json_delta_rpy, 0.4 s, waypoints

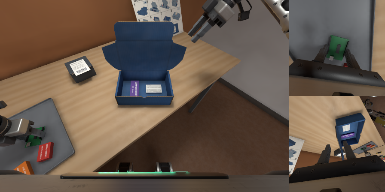R 561 -194 254, 0 50 -87, -100 0 0, 40. L 235 448 19, 8 2 -100, 24 -97 0, 53. Base. Head 0 55. Camera 112 0 476, 57 0 -82, 0 -100 0

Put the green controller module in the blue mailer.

{"right": {"position": {"x": 0.0, "y": -0.3, "z": -0.2}}, "left": {"position": {"x": 19.7, "y": -29.4, "z": 80.9}, "rotation": {"roll": 0.0, "pitch": -0.1, "yaw": -1.0}, "grip": 0.39}, "head": {"pan": 0.0, "tilt": -0.1}}
